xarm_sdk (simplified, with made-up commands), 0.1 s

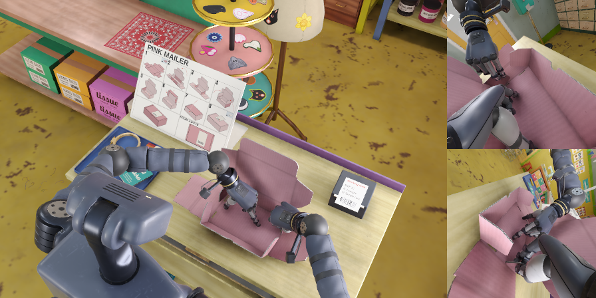R 548 -141 910, 41 2 -91, -2 100 2, 0, tips 13 39 124, 24 51 125, 6 52 124, -10 43 56, -22 42 51. L 527 -3 871, 1 1 -100, -5 100 1, 75, tips 14 14 122, 15 -107 123, 6 -44 74, -10 -41 66, -21 -39 59. Base. Camera -199 -405 2190, 54 35 -76, 56 -83 1
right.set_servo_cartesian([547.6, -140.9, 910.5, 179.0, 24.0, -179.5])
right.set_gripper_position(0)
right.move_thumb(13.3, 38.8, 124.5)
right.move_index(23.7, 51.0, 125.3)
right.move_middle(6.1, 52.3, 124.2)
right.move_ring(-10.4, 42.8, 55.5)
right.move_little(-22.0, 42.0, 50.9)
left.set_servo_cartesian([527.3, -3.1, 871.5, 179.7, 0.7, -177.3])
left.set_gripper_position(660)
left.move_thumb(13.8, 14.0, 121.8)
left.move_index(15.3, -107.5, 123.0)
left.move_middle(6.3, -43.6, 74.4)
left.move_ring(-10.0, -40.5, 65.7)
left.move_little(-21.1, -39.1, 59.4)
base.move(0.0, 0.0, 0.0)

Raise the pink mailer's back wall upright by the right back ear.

right.set_servo_cartesian([544.5, -143.3, 894.5, 179.4, 25.0, -179.3])
right.move_thumb(20.3, 57.8, 116.5)
right.move_index(21.6, 43.7, 122.3)
right.move_middle(6.1, 46.6, 122.0)
right.move_ring(-10.6, 43.1, 55.2)
right.move_little(-21.4, 41.5, 51.4)
left.set_servo_cartesian([529.2, 0.1, 850.3, 179.9, 0.0, -176.7])
left.set_gripper_position(531)
left.move_thumb(16.9, 8.2, 122.8)
left.move_index(12.4, -108.5, 122.0)
left.move_middle(6.3, -43.7, 74.8)
left.move_little(-21.6, -39.1, 59.5)
